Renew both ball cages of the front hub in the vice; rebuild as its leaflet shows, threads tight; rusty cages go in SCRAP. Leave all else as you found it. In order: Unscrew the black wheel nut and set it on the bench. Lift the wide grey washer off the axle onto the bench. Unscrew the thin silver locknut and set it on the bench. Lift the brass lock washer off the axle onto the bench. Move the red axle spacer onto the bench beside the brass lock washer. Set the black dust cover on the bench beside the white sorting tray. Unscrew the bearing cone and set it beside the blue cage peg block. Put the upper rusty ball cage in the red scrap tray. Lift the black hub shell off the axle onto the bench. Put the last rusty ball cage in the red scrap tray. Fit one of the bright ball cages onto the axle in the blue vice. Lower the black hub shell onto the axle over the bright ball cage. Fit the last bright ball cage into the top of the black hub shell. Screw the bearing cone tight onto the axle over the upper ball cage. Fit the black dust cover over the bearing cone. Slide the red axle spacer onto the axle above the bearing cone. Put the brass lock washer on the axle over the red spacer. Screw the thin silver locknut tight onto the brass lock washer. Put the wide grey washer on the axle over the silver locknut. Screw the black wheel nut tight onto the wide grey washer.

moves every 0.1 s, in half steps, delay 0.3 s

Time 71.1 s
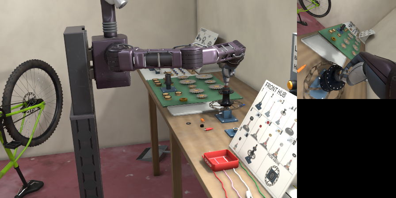C517 R584620683500600501489499599006t516526604i513552605m506537553r492534548l482534543e536574619

Rt497497500m499499506r500499503l500499502
R499500503498510501500i500501500r500500505l500499504
R499498503498548501500m500500505
R498498501499584498500i500499500m500501503l500500503e475462447
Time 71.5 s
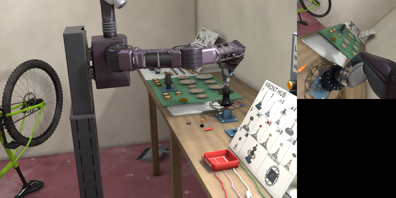C517 R583620682500600500489500599014t515520604i513558605m506536555r492534550l482533545e536574619

R496496501501594497500t499500500m500500502r500500502e475438458
R494496502502590499500m500500502l501500501
R497498503502586499500m500500501
R497500503500584500500l500500501
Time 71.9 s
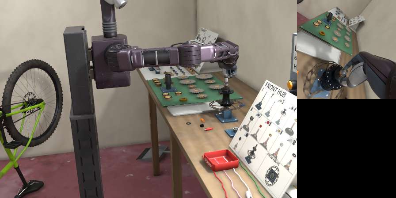C517 R584621682500600499528501596015t513520604i513559605m505536561r492534554l482533549e534571614

R498498501500584500500e502476516
R498498501500592500500
R501498502502604499500
R499498504499612498500e521482571
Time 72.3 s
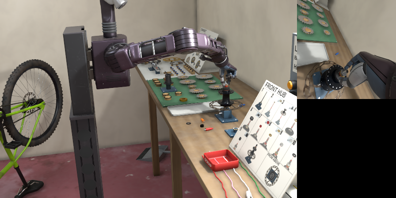C517 R583620682500600499577501563014t513520604i513558605m505536562r492534555l482533550e531557613

R499500504499614498500e520472593
R499500503498612501500e510454613
R496500501498608501500t500503500i500496500e499444628
R496496501497578499500t500504500i500495500e492458598
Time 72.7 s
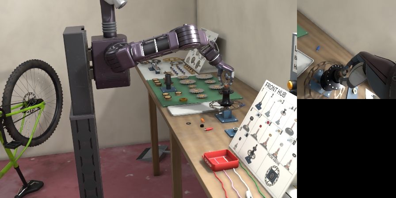C517 R583620682500600500600500495014t513520604i513558605m505536562r492534555l482533550e534555622

R497494503499538498500i500494500
Rt500504500i500494500
R497500499t500503500i501494500
Rt500503500i501494500
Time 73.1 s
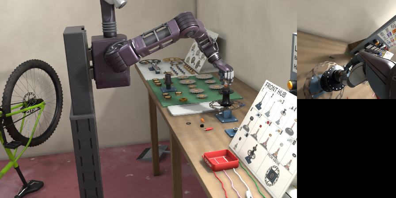C517 R583620683500600500578500438010t513523604i513555606m505536562r492534555l482533550e535546643

Rt501508498i502490497
Rt502520492i504479490m500500498r500500498l501500498
R497500503498496501500t503531486i506469482m500500497
R499500503500464500500t504530485r500500497
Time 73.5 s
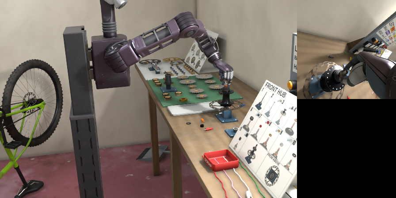C517 R583620682500600500577500436007t513524605i513551606m505536562r492534555l482533550e534546645

R497498503500422500500t504531485i507470482m500500497l501500498
R496498501501396502500m500500497r500500498e496524393
R499498503500390500500r500500498l500500498
R497498503502388499500t500529486i507469482m500500497r500500498l500500498e488546394
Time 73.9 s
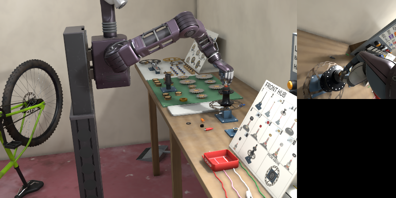C517 R583621682500600500586500450004t514526604i513549605m505536559r492534553l483533548e534545643

R495498504502390499500
R497500503501398502500m500500498r500500498l500500498
R497498503500408500500t498529486m500500498r500500498
R495498504502416499500e502552470
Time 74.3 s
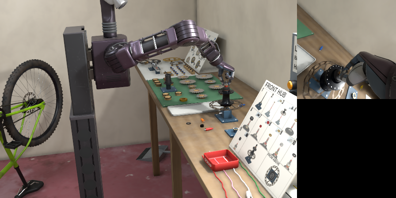C517 R584620682500600499597500525004t517527604i513550605m506537556r492533551l483533546e533551622

R496498501503416501500
R496498501501416502500m500501499r499501499l500501499
R496498501500408500500
R496498501500398500500
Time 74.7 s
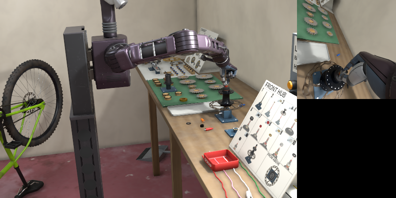C517 R584620682500600499562500578004t516527604i513550605m506537554r492533549l482533544e531558613

R496498499502414499500t498516495i503483493
R496498499500454500500t500499500i500499500m500499500r501499500l500499501
Rt500498500i500502500
Rt500496500i500503500
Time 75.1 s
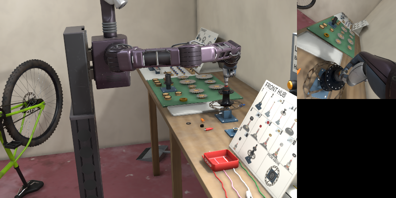C517 R584620683500600500501500600004t516527604i513550605m506538553r491534548l482534543e535572616

Rt499493500i500506499m500500502r500500501l500500501
Rt498495500i500505499m500500504r499500503l500500503
Rt498497500i500505499r499501505
R499500503500508500500t498500500i500501500m500499506l501499502e499490496
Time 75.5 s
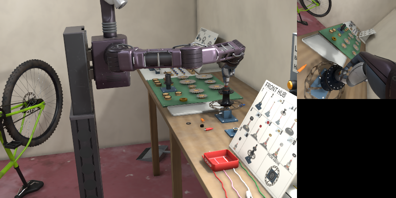C517 R583620682500600500489500599009t516524604i513555606m506537553r492533548l482533544e536574619

R499498503500544500500m500500505r500500503l501500503
R496498501500582500500m500500505r500500502
R496496501501596497500m500500502r500500502e474442456
R496496501501590497500m499500501l500500501
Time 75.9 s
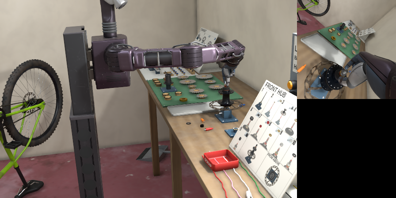C517 R584620682500600499494501600015t514520604i513559605m506536559r492534553l482532547e536573619

R497496503502584499500r500500501l500500501e485420505
R497498503503582501500e491438516
R497498503500580500500e501480515
R498500501500588500500e510510516
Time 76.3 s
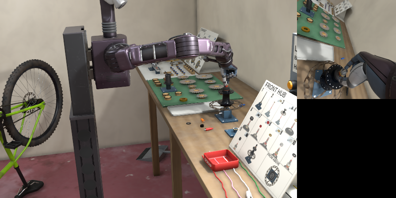C517 R583620682500600499555501583014t513521604i513558605m505536562r492534555l482533549e532563612

R501498502500600500500
R499500503500610500500
R498500505499610498500e521478584
R498500505499612498500e513456608
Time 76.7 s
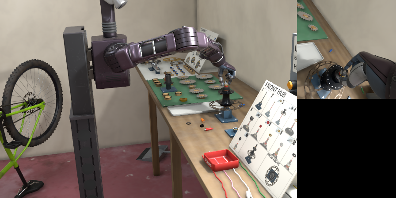C517 R583620682499600500593501537014t513521604i513558605m505536562r492534555l482533550e532556615

R499498503497612499500i500499500e501440629
R498498501497584499500t499503500i500496500e494454604
R498496501497542499500
Ri500495500
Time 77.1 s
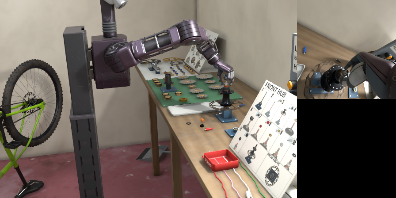C517 R583621683500600501592500462014t513521604i513558605m505536562r492534555l482533550e535552631

Rt500503500i500495500
Ri500495500
Rt500498500i500495500
Ri500495500
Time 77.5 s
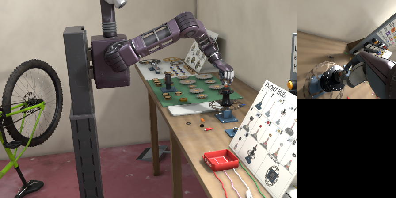C517 R583620682500600500578499437009t513523604i513554605m505536562r492534555l482533550e535546644

Rt500507498i501492497
Rt502521494i504480491m500500498r500500498l500500498
Rt504531487i506472483m501500497l501500498
R495498504t504531486i506471483r500500497
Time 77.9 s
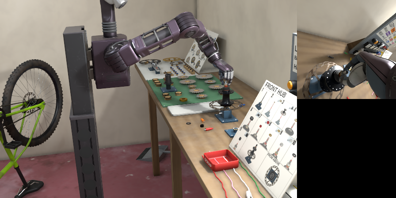C517 R584620682500600500578499438009t512522604i513550606m505536562r492534555l482533550e535546644

Rm500500497l501500498
R497498503500472500500m500500497r500500498
R497498503501430502500r500500498l500500498
R497498503501398502500m500500497r500500498l500500498e494518398
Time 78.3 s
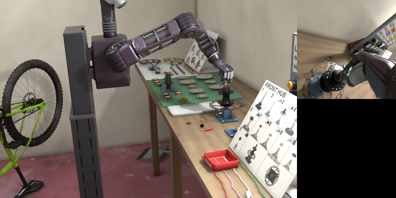C517 R583620682500600499578499438004t513526604i513549605m506536559r492534553l483533548e535546644

R497498503502390499500e492536386
R497498503502388499500m500500497r500500498l500501498
R497498503500390500500
R495498504500396500500
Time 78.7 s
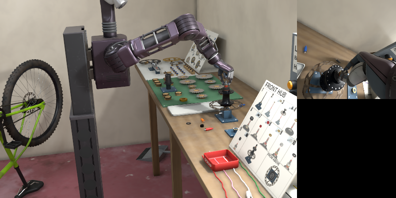C517 R583620682500600499599500484004t515526604i513549605m506536556r492534551l482533546e534547633

R494498502502408499500t499529486m500501499r500501498l500501499
R497498503503414501500e500554464
R496498501501414502500
R498498501501412502500i507469482r500501499l500501499
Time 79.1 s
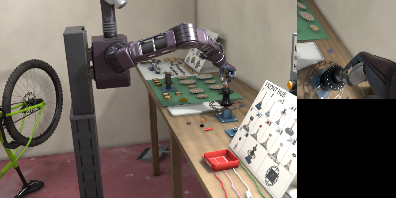C517 R584620682500600499583501555004t515527604i513550605m506536554r492534549l482534544e531553617

R498498501500406500500i506470483
R497498499500398500500
R496498499502412499500t500517494i503482492
R496498501503450501500t500501500i500498500
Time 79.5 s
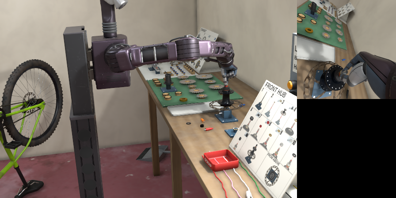C517 R584620683500600499536501593004t514527604i513550605m506537553r492535547l482535543e532565612

Rt500498500i500502500
Rt500496500i500503500
R498500501t499494500i500506499m500500502r500500501l500499502
R498500501t499495500i500506499r500498503l500498503
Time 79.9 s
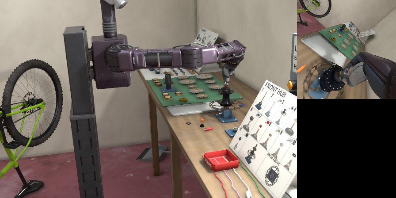C517 R583620683500600501488499599006t515526604i513551606m506537553r492535547l482535543e536574619

Rt499497501m500499506r500499505l500498505
R498498501497506499500i500502500m500500505l500499503
R498498501497538499500t499500500m500500505r500500502
R496498501497576499500t499501500m500500504r500500502l501500501e476462449
